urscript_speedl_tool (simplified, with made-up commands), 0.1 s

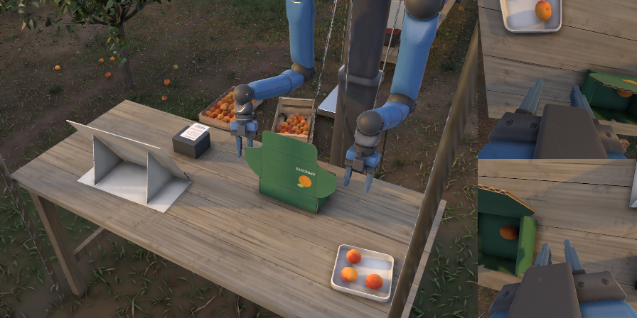R -11 1004 1333, -1 92 -40, -97 9 21, 29. L 353 955 1082, -8 99 -14, -85 1 52, 56. Base. Camera 1120, -2 61 79, 100 3 0

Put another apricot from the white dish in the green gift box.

right: speedl(in_tool([0.000, 0.000, 0.000, 0.00, 0.00, 0.00]), a=5)
right: rq_move(176)
left: speedl(in_tool([0.162, -0.130, 0.109, -0.01, -0.01, -0.13]), a=5)
left: rq_move(103)
set_base([0.000, 0.000, 0.00])
